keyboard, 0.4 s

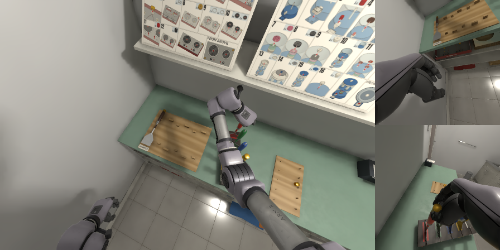R 306 670 366, 21 94 27, 80 -1 -60, 17, tips 15 31 123, 22 61 125, 5 64 125, -12 43 56, -28 39 51. L -339 779 -64, 3 98 -21, 7 -21 -98, 26, tips 15 -26 124, 22 -68 126, 5 -68 126, -11 -40 66, -27 -38 59. Base. Camera 992, 0 90 44, 100 0 0

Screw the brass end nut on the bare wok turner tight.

R> f1 w1 x1 thumb -2 -8 2 index 0 4 3 middle 0 6 2
